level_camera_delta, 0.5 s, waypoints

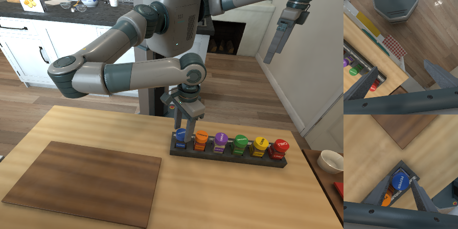R 66 485 426, 0 100 0, -50 0 87, 60. L 423 274 668, 0 100 0, 65 0 76, 128. Base. Camera 593, 4 68 73, 100 -5 0

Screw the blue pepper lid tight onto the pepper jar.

R488416527500500500500 L500500500500500500500 B500500500
